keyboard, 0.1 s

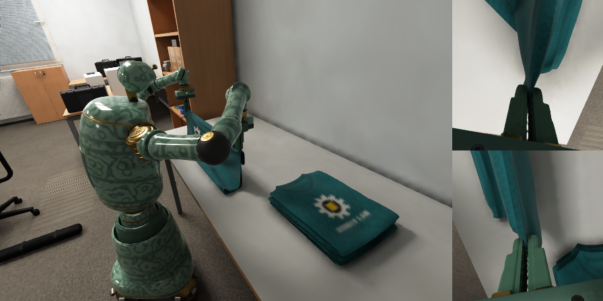R 17 419 799, -4 100 -3, 88 5 48, 4. L -282 417 1344, -3 100 -2, -88 -4 -47, 4. Base. Camera 623, -4 48 88, 100 9 0

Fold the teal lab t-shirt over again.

R> x4 L> r1 x3
